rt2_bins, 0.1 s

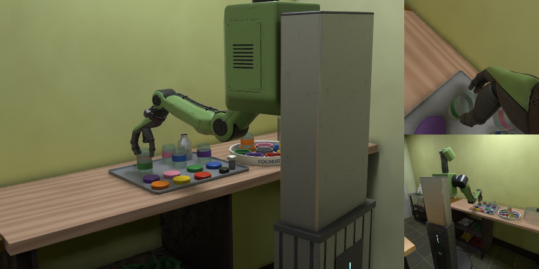R 682 -149 91, 0 0 -100, 100 2 0, 57, tips 15 10 124, 24 82 126, 6 83 126, -10 40 66. Base. Camera -599 920 496, 67 -72 -21, -74 -68 -3

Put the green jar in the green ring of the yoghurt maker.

0 129 128 127 128 128 128 104 128 128 128 128 128 128 128 128 128 128 128 128 128 128 128
